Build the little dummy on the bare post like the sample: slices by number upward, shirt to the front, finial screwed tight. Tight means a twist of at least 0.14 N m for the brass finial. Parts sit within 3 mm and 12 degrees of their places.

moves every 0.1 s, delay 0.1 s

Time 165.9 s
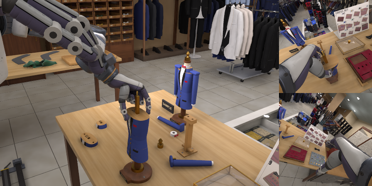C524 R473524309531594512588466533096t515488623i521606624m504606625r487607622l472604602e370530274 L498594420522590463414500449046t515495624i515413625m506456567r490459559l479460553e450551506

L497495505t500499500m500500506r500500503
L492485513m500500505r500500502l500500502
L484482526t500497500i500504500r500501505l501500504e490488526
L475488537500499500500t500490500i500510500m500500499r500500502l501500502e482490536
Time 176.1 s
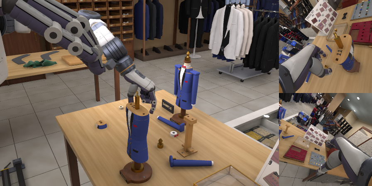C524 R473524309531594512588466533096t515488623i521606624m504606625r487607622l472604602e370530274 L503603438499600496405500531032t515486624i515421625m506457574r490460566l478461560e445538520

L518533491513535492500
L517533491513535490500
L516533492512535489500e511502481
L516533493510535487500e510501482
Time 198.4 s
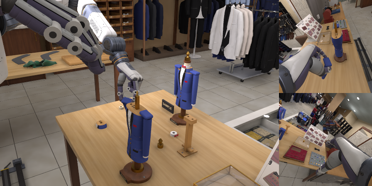C524 R473524308531594512588466533096t515488623i521606624m504606625r487607622l472604602e370529274 L488597454485593466417507555022t515478624i516428625m507455562r489458556l478458551e428518539

L507472475483519511500
L509468469481522514500
L511468464481523516500e533533469
L511472461482523517500e537535459
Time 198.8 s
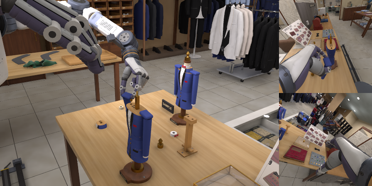C524 R473524309531594512588466533096t515488623i521606624m504606625r487607622l472604602e370530274 L490586444461580454432509573022t515478624i516428625m507455562r489458556l478458551e435532533

L509484466486519515500e532536458
L505501476491513511500e522534465
L502512488495507506500e511526478
L500510496e504515490
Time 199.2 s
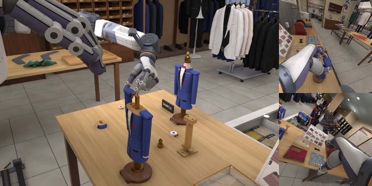C524 R474524308531594512588466533096t515488623i521606624m504606625r487607622l472604602e370529274 L492581432438563453448511585022t515478624i516428625m507455562r489458556l478458551e444544520

hold
hold
hold
hold
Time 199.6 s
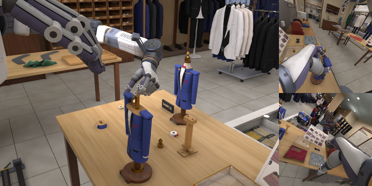C524 R473524309531594512588466533096t515488623i521606624m504606625r487607622l472604602e370529274 L492583432437562453449512585022t515478624i516428625m507455562r489458556l478458551e445546519

L500501500501500501500
L500501500502501501500e500503498
L500503500e501504497
L500504499e500507497
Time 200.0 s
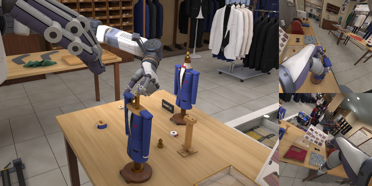C524 R473524309531594512588466533096t515488623i521606624m504606625r487607622l472604602e370529274 L492583432436562455449510586022t515478624i516428625m507455562r489458556l478458551e445546518

L500506499e500505498
L500506500e499505499
L500506500e500503499
L500506500e499504499
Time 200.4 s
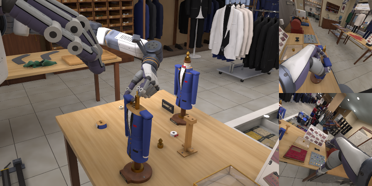C524 R473524309531594512588466533096t515488623i521606624m504606625r487607622l472604602e370529274 L492585432436562455449510586022t515478624i516428625m507455562r489458556l478458551e445548518

L500506500
L500505500
L500504500
hold
